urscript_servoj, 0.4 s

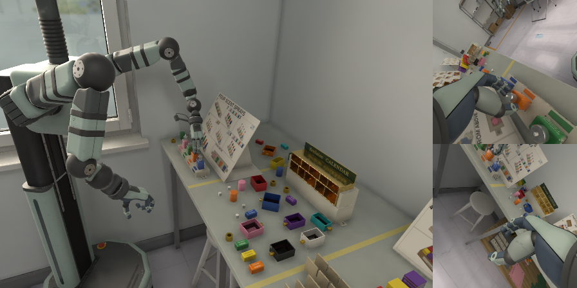R joints 120 9 -30 128 -58 18 -76, 383 -239 100, 0 -1 -100, 74 68 -1, 48, tips 13 9 105, 20 69 105, 6 70 105, -8 33 55. L joints 114 14 -20 97 -51 -10 -76, 465 232 81, -1 -1 -100, -38 93 -1, 27, tips 12 -19 105, 20 -59 105, 5 -58 105, -9 -34 53. Torso joints 811. Base. Camera 710 -904 708, -11 88 -46, 99 14 2
servoj([2.0860, 0.1652, -0.5305, 2.2317, -1.0042, 0.3082, -1.3283]) # right
rq_move(103) # right
set_thumb([0.013, 0.009, 0.105]) # right
set_index([0.020, 0.069, 0.105]) # right
set_middle([0.006, 0.070, 0.105]) # right
set_ring([-0.008, 0.033, 0.055]) # right
servoj([1.9820, 0.2384, -0.3448, 1.6954, -0.8922, -0.1671, -1.3192]) # left
rq_move(169) # left
set_thumb([0.012, -0.019, 0.105]) # left
set_index([0.020, -0.059, 0.105]) # left
set_middle([0.005, -0.058, 0.105]) # left
set_ring([-0.009, -0.034, 0.053]) # left
set_torso([0.811])
set_base([0.000, 0.000, 0.0000])

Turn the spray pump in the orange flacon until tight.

servoj([2.0849, 0.1647, -0.5298, 2.2298, -1.0035, 0.3083, -1.3268]) # right
rq_move(102) # right
set_index([0.020, 0.068, 0.105]) # right
set_ring([-0.008, 0.034, 0.055]) # right
servoj([2.0887, 0.1797, -0.2325, 2.0464, -0.5308, 0.4780, -0.7192]) # left
rq_move(170) # left
set_index([0.021, -0.059, 0.105]) # left
set_middle([0.005, -0.059, 0.105]) # left
set_ring([-0.009, -0.034, 0.055]) # left
set_base([0.000, 0.000, 0.0001])
